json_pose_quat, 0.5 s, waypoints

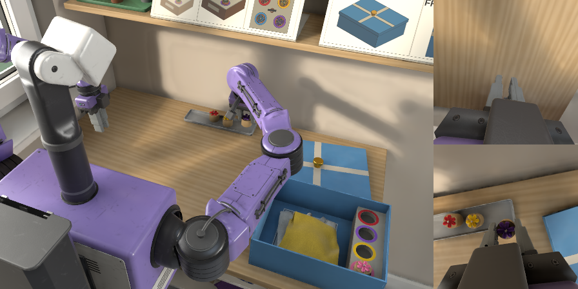R 705 -135 75, 38 0 -93, 0 -100 0, 34. L 439 257 112, 1 -9 -100, -100 0 -1, 16. Base. Camera -329 -423 841, 72 28 -64, 37 -93 1
{"right": {"position": [0.705, -0.135, 0.075], "rotation": [0.000, 0.981, 0.002, 0.193], "gripper": 0.034}, "left": {"position": [0.439, 0.257, 0.112], "rotation": [0.030, 0.707, -0.706, 0.033], "gripper": 0.016}, "base": [0.000, 0.000, 0.000]}

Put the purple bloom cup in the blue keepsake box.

{"right": {"position": [0.548, -0.269, 0.125], "rotation": [0.000, 0.982, 0.001, 0.191], "gripper": 0.028}, "left": {"position": [0.438, 0.257, 0.112], "rotation": [0.029, 0.707, -0.706, 0.033]}, "base": [0.000, 0.000, -0.001]}
